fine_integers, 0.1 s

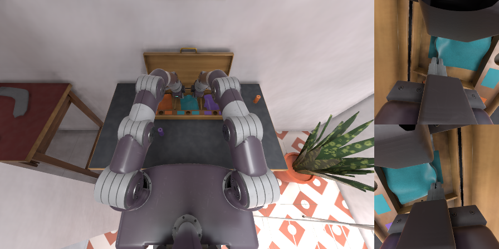R 660 -51 843, 29 21 -93, 96 -1 30, 2. L 656 37 841, 28 -21 -94, -96 1 -29, 3. Base. Head 0 60. Camera 12 0 1577, 50 0 -87, 0 -100 0
65968,-5077,84346,21134,21686,5488,192,65560,3709,84116,-21049,21884,-5372,348,0,0,0,-12,10455

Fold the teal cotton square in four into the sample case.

66815,-5068,83902,21026,21641,5604,0,66401,3595,83673,-21017,21698,-5513,558,-6,-3,-3,-21,10436
